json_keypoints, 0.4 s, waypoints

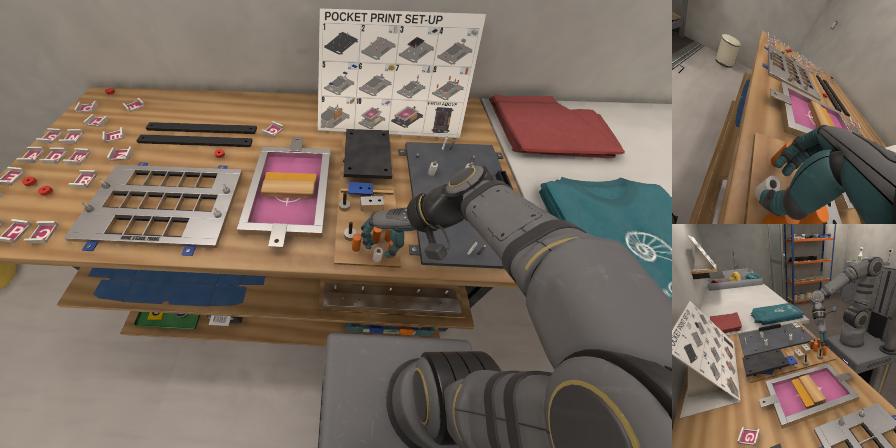R 311 92 52, -15 9 -98, 51 86 0, 28, tips 13 19 104, 18 59 105, 3 59 105. Base. Head 3 54. Camera 12 162 543, 58 3 -81, 5 -100 0
{"arm": {"points": [329.6, 81.2, 169.8, 299.3, 71.0, 51.7, 323.5, 112.1, 51.6], "thumb": [13.0, 19.0, 104.2], "index": [17.7, 59.2, 105.0], "middle": [3.4, 59.4, 105.3]}, "base": [0.0, 0.0, 0.000], "head": [0.051, 0.947]}

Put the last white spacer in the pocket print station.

{"arm": {"points": [329.1, 81.5, 151.8, 299.0, 71.0, 33.6, 323.4, 112.5, 33.5], "index": [17.7, 59.0, 105.0], "middle": [3.4, 59.3, 105.3]}, "base": [0.1, 0.0, 0.000]}
